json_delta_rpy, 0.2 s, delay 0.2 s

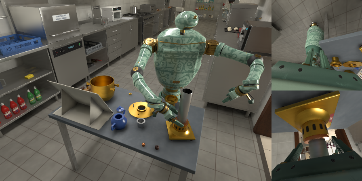R 614 -44 115, -5 79 -61, -100 -6 1, 98. L 433 299 146, -43 -27 -86, 54 -84 -1, 21. Base. Camera 1390 -265 788, -85 -6 -52, -7 100 0

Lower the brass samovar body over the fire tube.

{"right": {"position": {"x": -13.8, "y": -39.7, "z": 17.7}, "rotation": {"roll": -2.4, "pitch": -0.2, "yaw": 1.9}}}
